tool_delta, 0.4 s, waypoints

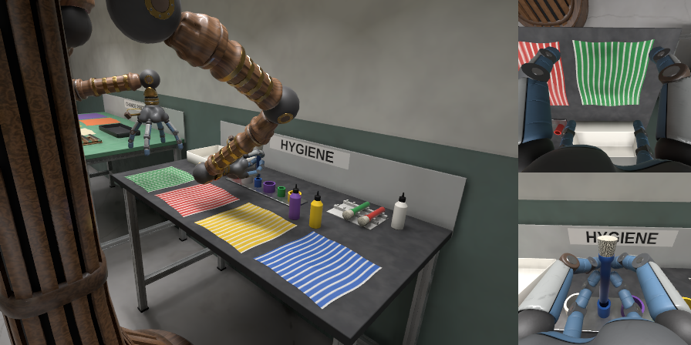R 3 389 1298, 70 -1 72, 52 70 -50, 25, tips 0 -20 178, 24 4 178, 2 24 178, -21 -2 177. L -450 360 1361, 0 100 0, -100 0 1, 195, tips 0 110 179, 110 0 179, 0 -110 179, -110 0 179. Base. Camera 529, 1 33 94, 100 -2 0

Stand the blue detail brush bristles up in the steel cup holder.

R497501499502501497485t502510495i486488493m490487493r511510494 L500500500 B500500500
